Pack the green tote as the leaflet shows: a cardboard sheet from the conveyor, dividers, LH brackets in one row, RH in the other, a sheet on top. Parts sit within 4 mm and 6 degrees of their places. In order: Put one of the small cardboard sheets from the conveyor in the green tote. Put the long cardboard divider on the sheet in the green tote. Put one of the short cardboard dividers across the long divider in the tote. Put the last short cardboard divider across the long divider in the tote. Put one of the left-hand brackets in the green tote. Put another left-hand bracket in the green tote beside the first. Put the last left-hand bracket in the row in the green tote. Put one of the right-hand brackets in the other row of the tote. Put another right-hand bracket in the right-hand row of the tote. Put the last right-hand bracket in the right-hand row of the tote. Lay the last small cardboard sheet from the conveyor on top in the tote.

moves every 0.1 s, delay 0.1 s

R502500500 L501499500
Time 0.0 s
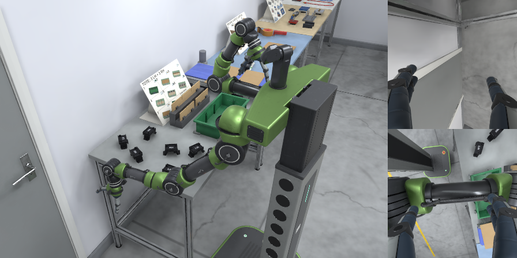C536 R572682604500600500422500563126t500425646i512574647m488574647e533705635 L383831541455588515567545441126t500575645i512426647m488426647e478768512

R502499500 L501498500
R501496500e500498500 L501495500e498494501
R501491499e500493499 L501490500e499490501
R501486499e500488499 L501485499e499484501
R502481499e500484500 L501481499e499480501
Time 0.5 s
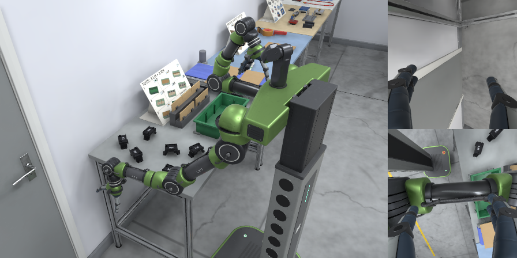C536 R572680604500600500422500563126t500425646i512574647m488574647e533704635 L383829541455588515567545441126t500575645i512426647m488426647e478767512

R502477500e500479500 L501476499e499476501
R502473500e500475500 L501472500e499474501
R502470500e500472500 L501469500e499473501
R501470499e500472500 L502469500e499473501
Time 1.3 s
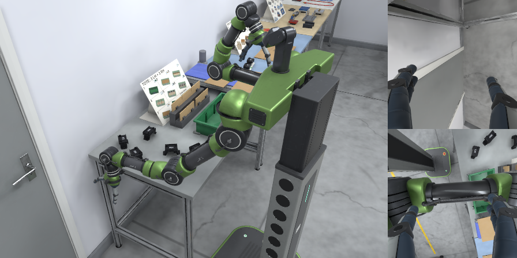C536 R572661603500600500422500563126t500425646i512574647m488574647e533685635 L383810541455588515567545441126t500575645i512426647m488426647e478750512

R502473500e500475500 L501472499e498472501
R502474500e500476500 L501473500e498472501
R502473499e500476500 L501472500e498472501
R501474499e500476500 L501473500e498472501
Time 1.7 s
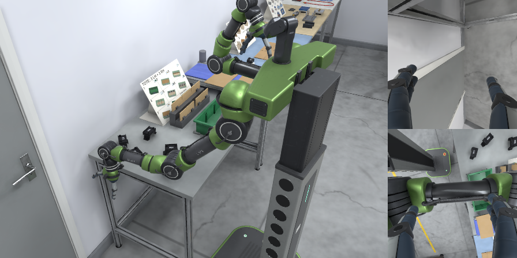C536 R572652604500600500422500563126t500425646i512574647m488574647e533676635 L383801541455588515567545441126t500575645i512426647m488426647e478741512

R501474500e500477500 L501473500e498472501
R501475500e500478500 L501474500e498472501
R502474500e500476500 L501473500e498472501
R502474499e500476500 L501473500e498472501
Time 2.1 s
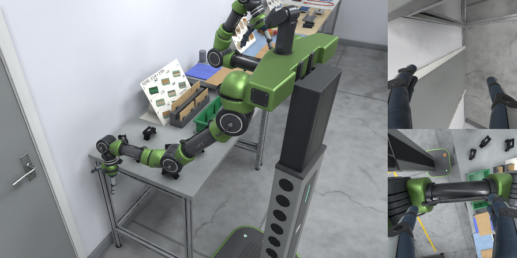C536 R572645604500600500422500563126t500425646i512574647m488574647e533669635 L383793541455588515567545441126t500575645i512426647m488426647e478734512

R502474499e500476500 L501473499e498472501
R502475499e500477500 L502474499e498472501
R502473500e500476500 L502473499e499472501
R502472500e500475500 L502472500e498472501
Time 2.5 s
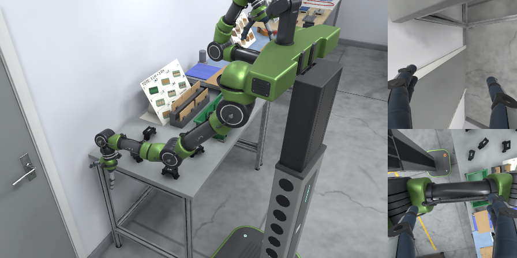C536 R572635603500600500422500563126t500425646i512574647m488574647e533658635 L383784541455588515567545441126t500575645i512426647m488426647e478723512

R502473500e500476500 L501472500e498472501
R502475500e500478500 L501474500e498472501
R501475499e500478500 L501474500e498472501
R501475499e500477500 L501474499e498472501
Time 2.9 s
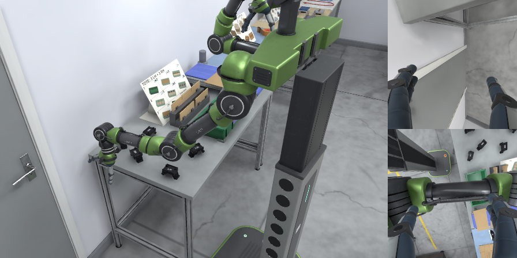C536 R572627604500600500422500563126t500425646i512574647m488574647e533651635 L383776541455588515567545441126t500575645i512426647m488426647e478717512

R501473499e500476500 L501472499e498472501
R502474500e500477500 L501473499e498472501
R502474500e500477500 L501473500e498472501
R502475500e500478500 L502474500e498472501
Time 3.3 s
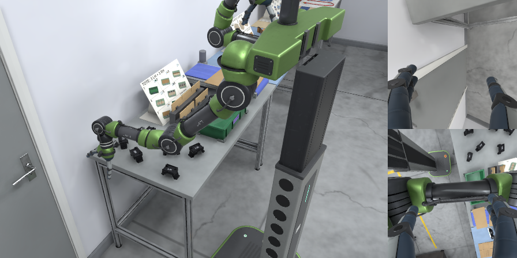C536 R572618604500600500422500563126t500425646i512574647m488574647e533642635 L383767541455588515567545441126t500575645i512426647m488426647e478708512

R502474500e500477500 L502473500e498472501
R502474499e500476500 L502473500e498472501
R502475499e500477500 L501474500e498472501
R502478499e500480500 L501477500e498472501
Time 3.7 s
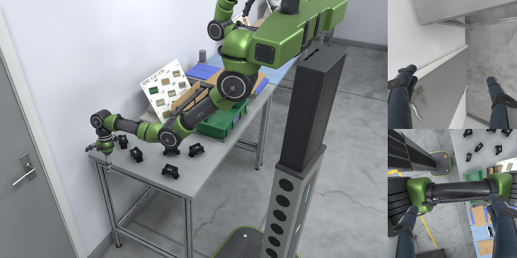C536 R572610604500600500422500563126t500425646i512574647m488574647e533634635 L383758541455588515567545441126t500575645i512426647m488426647e478699512

R502482500e500485500 L501481499e497473501
R502487500 L501486499e498480501
Le498488501
L502496500
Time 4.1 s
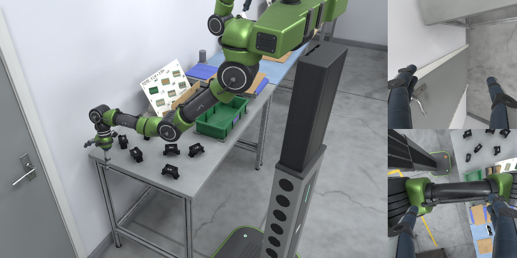C536 R572604604500600500422500563126t500425646i512574647m488574647e533627635 L383753541455588515567545441126t500575645i512426647m488426647e478691512

hold
hold
hold
Rt500501500i500499500m500499500 L503493496503494501500
Rt500510500i500490500m500490500 L506487492505488502500
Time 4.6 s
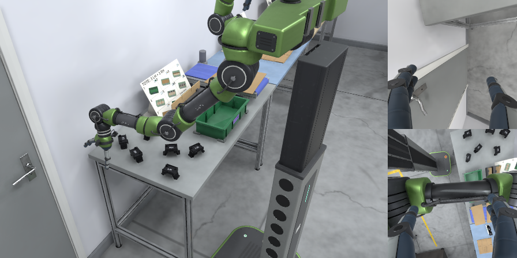C536 R572604604500600500422500563126t500425646i512574647m488574647e533627635 L383752541455588515567545441126t500575645i512426647m488426647e478690512

R502499499t500512500i500488500m500488500 L509478487509480505500
Rt500511499i500489499m500489499 L511470482512474507500
Rt500510499i500490499m500490499 L514463476516467508500
Rt500511500i500489500m500489500 L516460471520463509500
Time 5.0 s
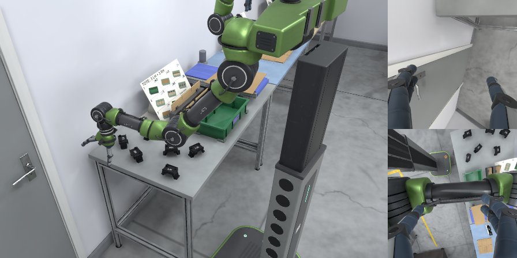C536 R572604604500600500422500563106t500438646i512561647m488561647e533627635 L386745537446583513576554464126t500575645i512426647m488426647e483695508

Rt500512500i500488500m500488500 L518461469522460508500
Rt500512500i500488500m500488500 L518464468523459506500
Rt500512500i500488500m500488500 L518468468524459502500
Rt500512500i500488500m500488500 L518472468524460499500
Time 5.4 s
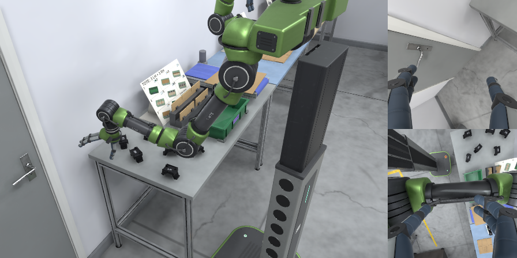C536 R572603603500600500422500563078t500452645i512547646m488547646e533627635 L391732526435576505576563516126t500575645i512426647m488426647e493703501

Rt500512500i500488500m500488500 L518477468523461496500
Rt500512500i500488500m500488500 L517481468522463493500
Rt500512500i500488500m500488500 L517485468520465491500
Rt500512500i500488500m500488500 L517488467519468490500
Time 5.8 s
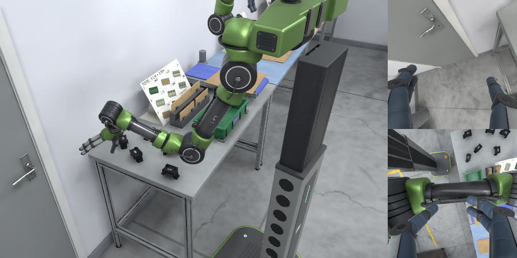C536 R572604604500600500422500563050t500466646i512533647m488533647e533627635 L396724515439579497560549563126t500575645i512426647m488426647e498706495

Rt500503500i500498500m500498500 L517492467518471490500
Rt500512497i500491498m500491498 L517494467517473490500
Rt500503500i500498500m500498500 L517496467515473492500
Rt500512497i500490498m500490498 L517497467515472493500
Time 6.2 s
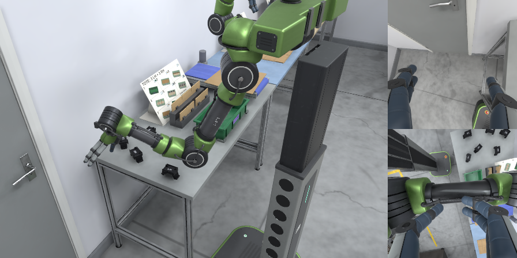C536 R572603603500600500422500563027t500479644i512523646m488523646e533627635 L402722502452588495534524591126t500575645i512426647m488426647e501707489

Rt500499501i500499501m500499501 L517499468514471495500
Rt500506498i500495499m500495499 L517499468514471497500
Rt500496502i500502501m500502501 L518500468514470499500
Ri500501501m500501501 L518500467513469500500
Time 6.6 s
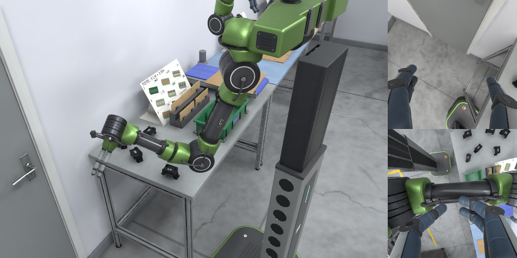C536 R572603603500600500422500563020t500482644i512519646m488519646e533627635 L408722491458591495502507600126t500575645i512426647m488426647e507709486

Ri500502501m500502501 L518499468512469501500
L517498469512469502500
L516497471511471502500
L515497474510473502500
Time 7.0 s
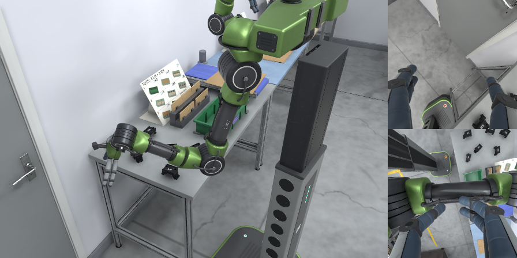C536 R572603603500600500422500563025t500478646i512521647m488521647e533627635 L413722480460591493466492594126t500575645i512426647m488426647e516712485

L513497478508476502500
L510497482506478503500
L508497487505481503500
L506497491504484502500
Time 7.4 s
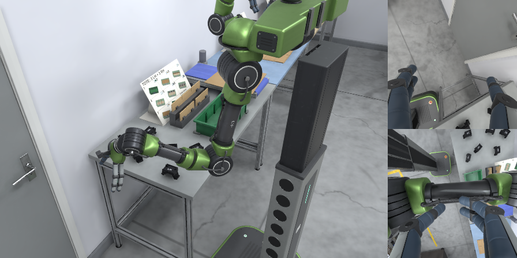C536 R572603603500600500422500563026t500478646i512521647m488521647e533627635 L416721474460591491445484582126t500575645i512426647m488426647e521713485

L504498495502489501500
L502499497501494501500
hold
hold
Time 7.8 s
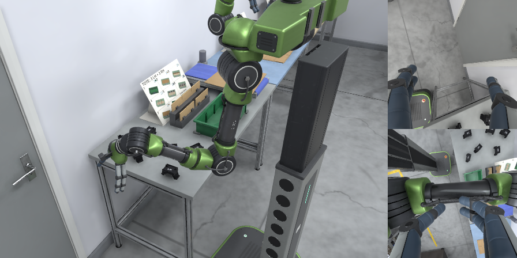C536 R572603604500600500422500563026t500478646i512521647m488521647e533627635 L417721472460591489436481574126t500575645i512426647m488426647e524713486

L502499500
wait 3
R503499500 L503499500
R504499500
hold
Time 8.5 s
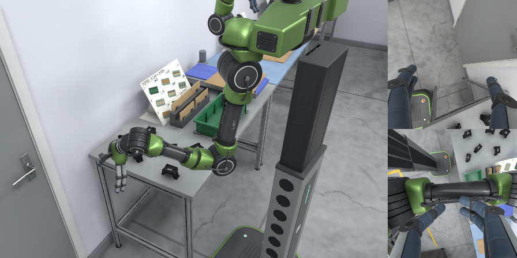C536 R572603604500600500422500563026t500478646i512521647m488521647e534627636 L417721472460591489436481574126t500575645i512426647m488426647e525714486

hold
R502500499
hold
hold
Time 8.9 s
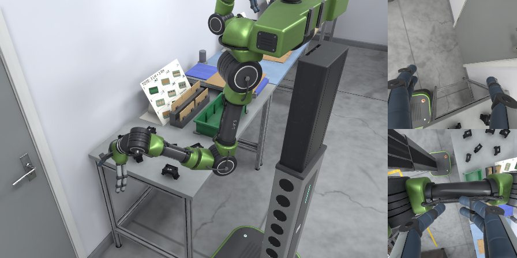C536 R572603604500600500422500563026t500478646i512521647m488521647e534627636 L417721472460591489436481574126t500575645i512426647m488426647e525714486

hold
hold
R503500500498500498500
R504500500497501496500
R505500500495501494500
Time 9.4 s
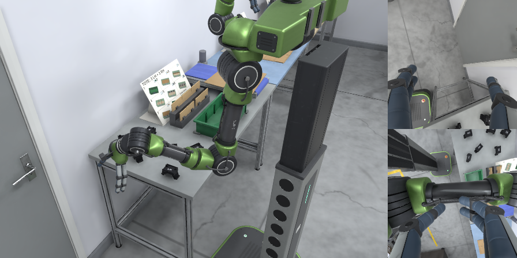C536 R573603603502600498422503563026t500478646i512521647m488521647e534628636 L417721472460591489436481574126t500575645i512426647m488426647e525714486

R505500499494502492500
R505500499492502490500
R506500499490503488500
R506499500488503486500
